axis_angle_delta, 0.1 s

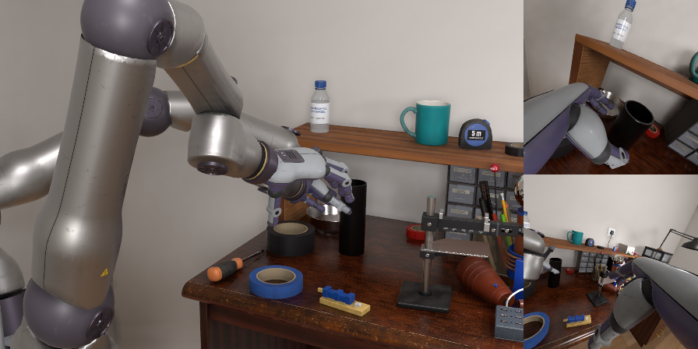R 458 -180 258, 46 26 -85, 87 -33 37, 106, tips 16 -12 136, 28 115 137, 6 116 138, -18 116 134. L 789 74 124, 76 -31 -57, -38 -92 0, 81, tips 17 -3 137, 27 -100 138, 5 -100 138, -16 -101 134. Camera -296 -995 617, 61 75 -27, 78 -63 0

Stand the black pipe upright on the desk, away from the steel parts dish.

right rotation: 0.63 0.24 0.74 0.1
left position: 2.8 -1.3 -2.4; rotation: -0.33 -0.93 -0.13 0.3; gripper: 8.1; thumb: 0.0 0.0 0.0; index: 0.0 0.0 0.0; middle: 0.0 0.0 0.0; ring: 0.0 0.0 0.0
